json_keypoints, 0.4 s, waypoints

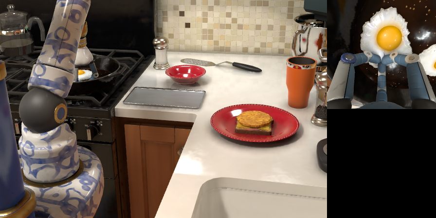R 524 157 950, 0 0 -100, 100 10 0, 1, tips 0 -10 132, 6 5 132, -6 4 133. Base. Camera -820 -628 1539, 86 31 -41, 33 -94 -3
{"arm": {"points": [524.0, 157.5, 1070.1, 513.8, 156.2, 950.1, 534.6, 158.2, 950.2], "thumb": [0.0, -10.1, 132.3], "index": [6.0, 4.8, 131.9], "middle": [-6.1, 4.5, 132.6]}, "base": [0.0, 0.0, 0.000]}

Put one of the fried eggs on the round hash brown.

{"arm": {"points": [523.1, 159.7, 1088.1, 513.2, 158.4, 968.1, 533.1, 160.3, 968.1], "thumb": [0.0, -7.1, 131.0], "index": [3.6, 2.6, 130.1], "middle": [-3.0, 2.3, 130.7]}}
